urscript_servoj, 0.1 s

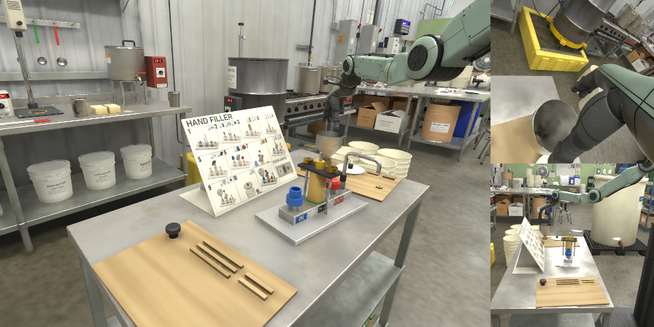R joints 30 49 44 -7 -57 12, 771 -401 195, 0 0 -100, 77 -64 0, 115, tips 19 -13 147, 31 125 149, 8 125 150, -13 48 80. Torso joints 818. Base. Camera 121 613 437, 71 -60 -36, -64 -77 3
servoj([0.5247, 0.8600, 0.7593, -0.1222, -0.9869, 0.2090])
rq_move(0)
set_thumb([0.019, -0.013, 0.147])
set_index([0.031, 0.125, 0.149])
set_middle([0.008, 0.125, 0.150])
set_ring([-0.013, 0.048, 0.080])
set_torso([0.818])
set_base([0.000, 0.000, 0.0000])

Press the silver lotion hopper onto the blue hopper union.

servoj([0.5248, 0.8559, 0.7840, -0.1208, -1.0066, 0.2064])
set_thumb([0.020, -0.013, 0.147])
set_index([0.031, 0.126, 0.149])
set_torso([0.791])
